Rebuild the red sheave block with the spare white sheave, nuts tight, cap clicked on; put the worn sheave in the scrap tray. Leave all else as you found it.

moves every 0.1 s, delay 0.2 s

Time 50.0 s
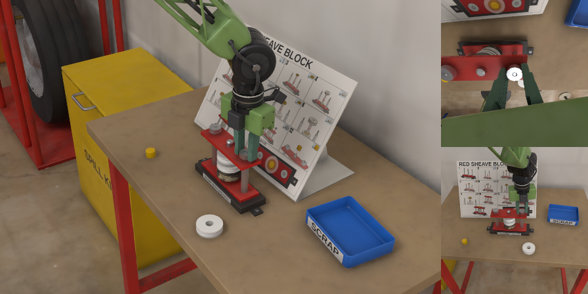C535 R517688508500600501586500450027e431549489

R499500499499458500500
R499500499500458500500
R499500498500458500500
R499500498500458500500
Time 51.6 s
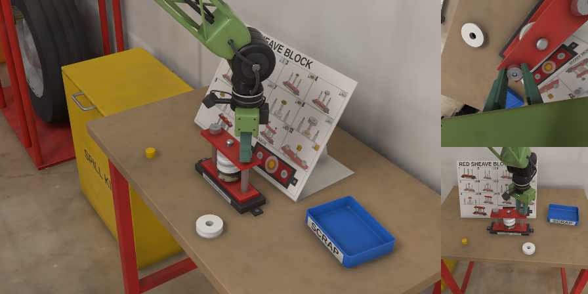C535 R517688507500600500503500600027e431549489

R500500500500534500508
R500500500500541500500
R500500500500541500500
R500500500500541500500
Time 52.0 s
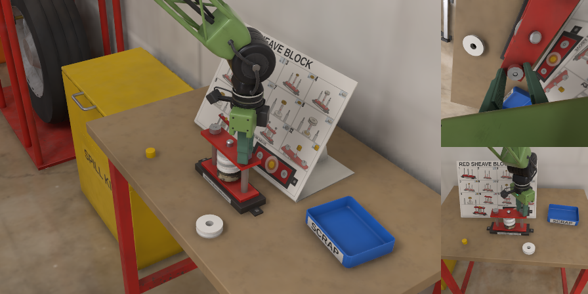C535 R517688507500600500541500591035e431549489

R501500500500541500500
R501500500500541500500
R500500500500541500500
R499500500500541500500
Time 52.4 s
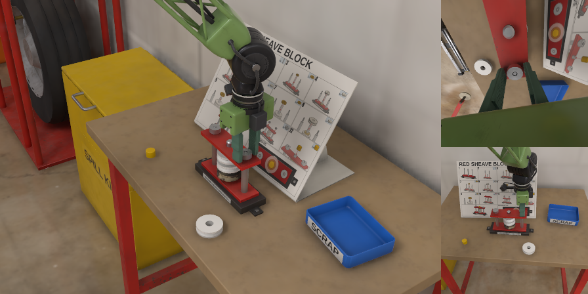C535 R517688507500600500586500551035e431549489

R500500500500541500500
R500500500500541500500
R500500500500540500500
R500500500500540500500
